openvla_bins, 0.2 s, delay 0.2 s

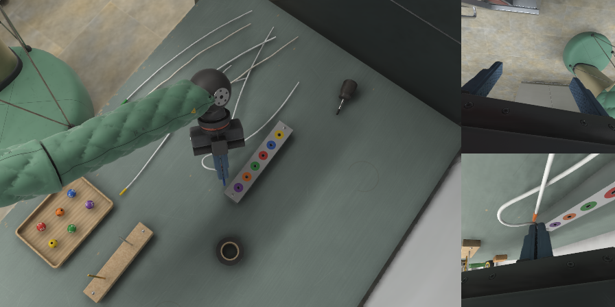R -18 43 1121, 12 82 56, 98 -19 7, 2. L -238 -765 1069, -2 28 96, -71 68 -21, 110. Camera 1135, 2 -28 -96

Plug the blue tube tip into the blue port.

134 147 123 128 122 110 0 128 128 128 128 128 128 255
